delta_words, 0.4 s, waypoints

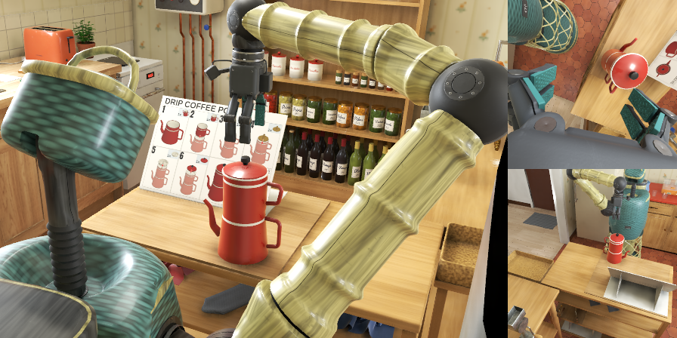R -4 368 1072, 0 100 0, 24 0 97, 112. Base. Camera 731, 1 39 92, 100 -4 0

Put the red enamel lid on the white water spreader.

done
